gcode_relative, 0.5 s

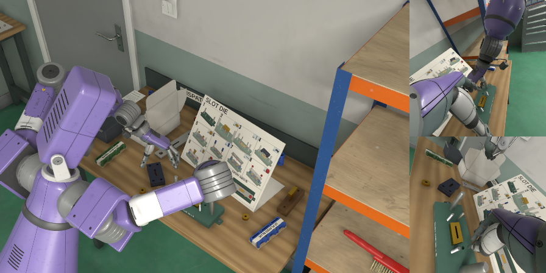R 516 -169 91, 9 -9 -99, 71 70 0, 1, tips 16 39 124, 24 54 125, 6 56 125, -10 41 64. L 420 -38 240, -21 -11 -97, -66 75 6, 96, tips 15 12 123, 21 -106 124, 4 -106 125, -13 -107 122. Base. Camera -361 -878 1398, 58 47 -67, 63 -78 -1

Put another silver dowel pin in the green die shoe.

T1 G91 G1 X-0.4 Y-0.2 Z-16.4 A0.0 B0.2 C-0.2 S0.0
